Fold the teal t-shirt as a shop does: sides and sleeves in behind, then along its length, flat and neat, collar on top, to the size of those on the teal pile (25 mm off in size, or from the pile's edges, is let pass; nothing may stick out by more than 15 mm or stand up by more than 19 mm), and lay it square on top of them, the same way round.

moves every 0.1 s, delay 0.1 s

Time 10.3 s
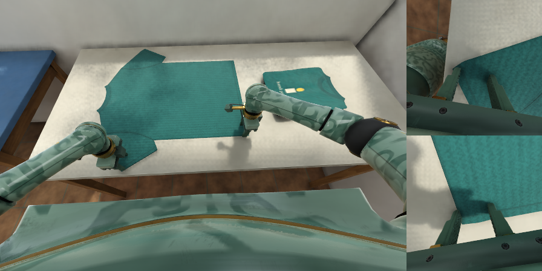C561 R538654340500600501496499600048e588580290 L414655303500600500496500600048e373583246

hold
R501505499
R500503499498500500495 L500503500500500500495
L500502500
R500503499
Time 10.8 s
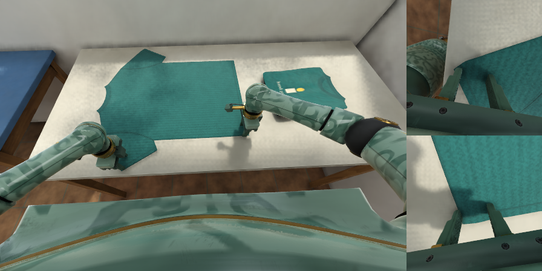C561 R538654339500600501496499600043e588580290 L414655302501600499496501600044e373582246

hold
R500503499499500500495 L500502500501500500494
hold
hold
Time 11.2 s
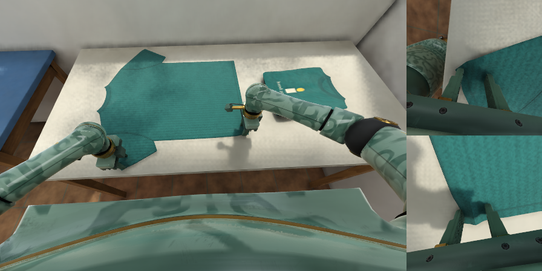C561 R538654340500600501496499600038e588580290 L414655302501600500496500600038e373582246

R501503498499500500495 L500503500500500501495
hold
L500502500500500500500
R500503499499500500494 L500502500500500500494
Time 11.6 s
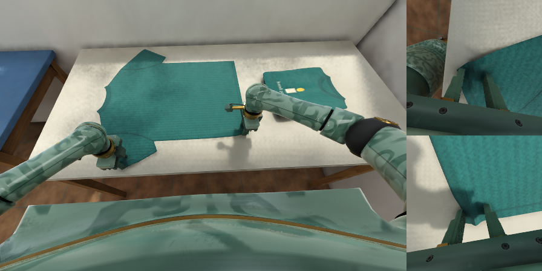C561 R538654340500600501496499600034e588580290 L414655302500600500496500600034e373583246

hold
hold
hold
R501503498499501500495 L500502500500500500495
hold
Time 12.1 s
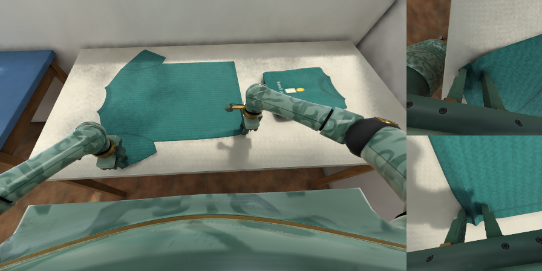C561 R538654340500600501495499600028e588580290 L414655302500600500496500600028e373583246

hold
hold
R501503499499500499494 L500502500500500500494
hold
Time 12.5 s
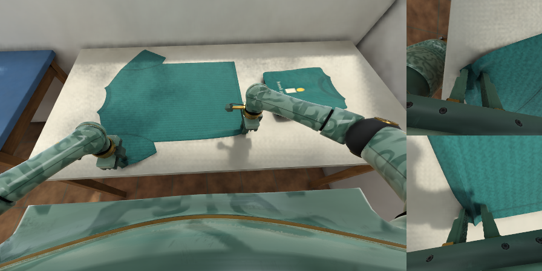C561 R539654340500600501496499600018e588580290 L414655302500600500496500600018e373583246

R500503498499500500500
hold
R500503498499500500495 L500502500500500500495
hold
hold
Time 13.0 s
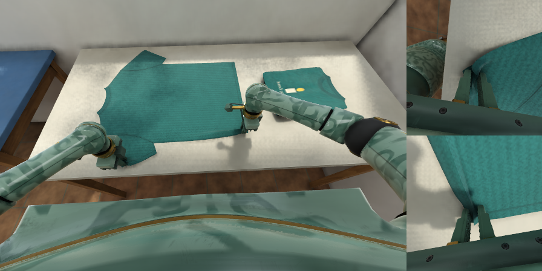C561 R538654339500600501496499600014e588580290 L414655302500600500496500600014e373583246

hold
R501503499499500500493 L500502499500500500493
R501503499499500500493 L500502499500500500493
hold
hold
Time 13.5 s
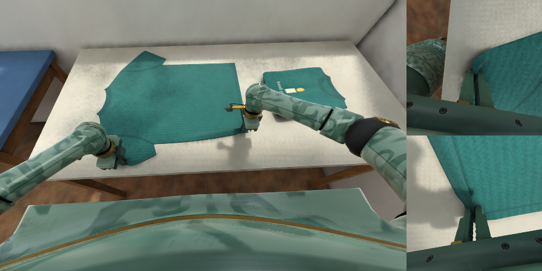C561 R539654339500600500496500600006e588580290 L414655302501600500496500600005e373582246

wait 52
R501501498 L500501499
R501499497 L500499497
R500497496 L500496495
R500494495 L500494494
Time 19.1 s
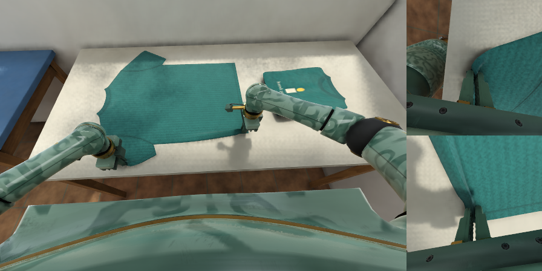C561 R539654338500600500496500600006e589579290 L414655301501600500496500600005e372582245

R501494494 L500494494
R501495493 L501495494
R501497491 L501497492
R500498490 L500498490
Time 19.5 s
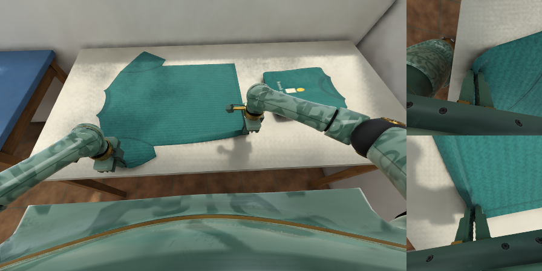C561 R539651336500600500496500600006e591579289 L414653299501600500496500600005e371580244

R500499488 L500499487
R501499485 L501499485
R502499483 L501499483
R501500481 L501499481
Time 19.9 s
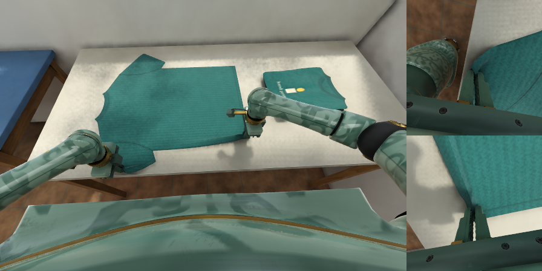C561 R539651330500600500496500600006e594579287 L414652293500600500496500600005e369578241

R501500479 L501499479
R501499478 L501499478
R502499476 L501499476
R501499475 L502499475
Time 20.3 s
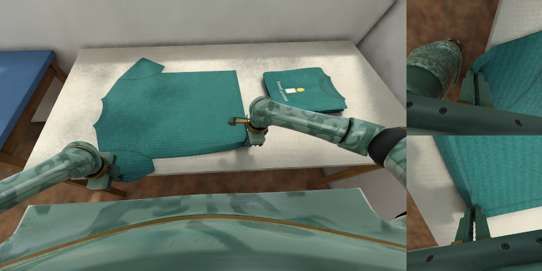C561 R539651321500600500496500600006e598579283 L414652284500600500496500600005e366574237

R501499475 L502499475
R501500475 L501500475
R502500475 L501500475
R501499475 L501500475
